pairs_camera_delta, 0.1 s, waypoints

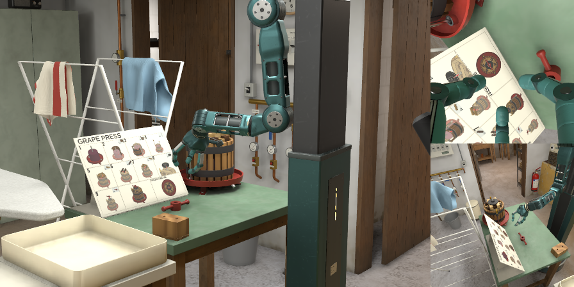R -109 77 2227, -37 79 49, -28 41 -87, 50, tips 0 -33 152, 29 17 152, -29 16 152. Base. Camera 621, 0 -98 -18

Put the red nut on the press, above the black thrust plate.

position x=-11 y=+25 z=-22 rotation rx=-5.7 ry=-0.8 rz=-4.5 grip=+1 thumb thumb_x=+0 thumb_y=+0 thumb_z=+0 index index_x=+0 index_y=+0 index_z=+0 middle middle_x=+0 middle_y=+0 middle_z=+0 | base forward=+0 left=+0 turn_left=+0.0
